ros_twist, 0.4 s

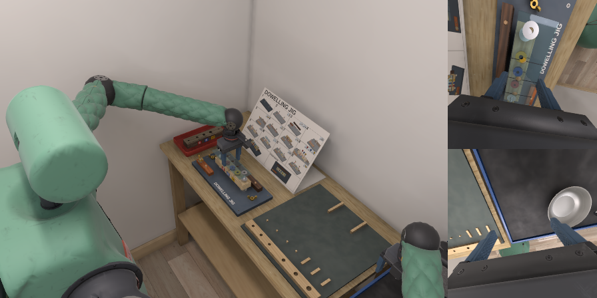R 811 -331 200, 0 0 -100, 0 -100 0, 110. L 741 430 129, 0 0 -100, -100 -2 0, 59. Camera 72 -575 1210, 41 65 -65, 85 -53 1

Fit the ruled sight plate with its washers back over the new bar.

right_twist: {linear: {x: 0.000, y: 0.000, z: 0.000}, angular: {x: 0.00, y: 0.00, z: 0.00}}
right_gripper: {position: 0.110}
left_twist: {linear: {x: 0.009, y: 0.007, z: -0.032}, angular: {x: 0.00, y: 0.00, z: 0.00}}
left_gripper: {position: 0.054}
